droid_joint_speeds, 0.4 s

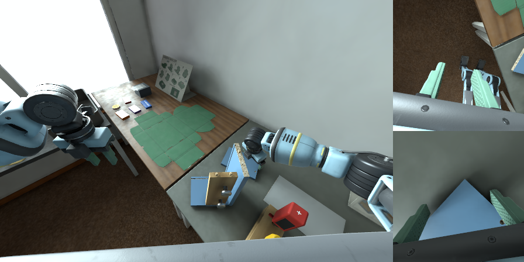R joints 83 41 -87 84 54 -81 116, 540 -324 779, 12 -29 -95, -92 -39 0, 100. L joints 93 57 -62 122 89 -106 62, 406 272 1021, 0 0 -100, 0 -100 0, 44. Torso joints 456. Base. Head -3 45. Camera 165 -4 1375, 71 -4 -70, -5 -100 0

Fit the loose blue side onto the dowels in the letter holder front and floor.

[0.05, 0.06, 0.04, 0.07, 0.04, -0.07, -0.04, 0.09, 0.00, 0.00, 0.00, 0.00, 0.00, 0.00, 0.00, 0.60, 0.000, 0.000, 0.000, 0.000, 0.00, 0.00]
